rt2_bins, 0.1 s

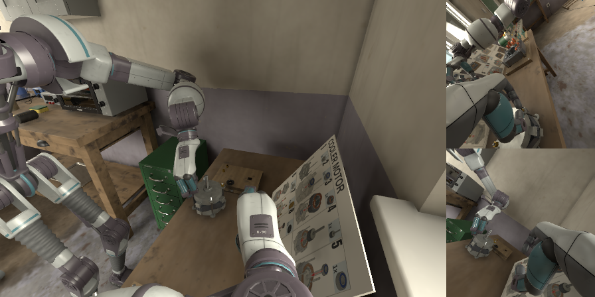R 771 -64 169, -9 56 -82, -14 81 57, 19, tips 24 31 133, 25 86 135, 8 54 93. L 556 92 78, 18 6 -98, -28 96 1, 0, tips 24 -46 133, 27 -71 136, 9 -55 84. Base. Camera 811 -359 535, -27 82 -51, 96 28 -4

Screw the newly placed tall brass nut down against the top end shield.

0 128 128 128 128 128 128 214 128 128 128 128 128 128 128 128 128 128 128 128 128 128 100 255 128 127 127 128 129 127 128 128 127 128 128 128
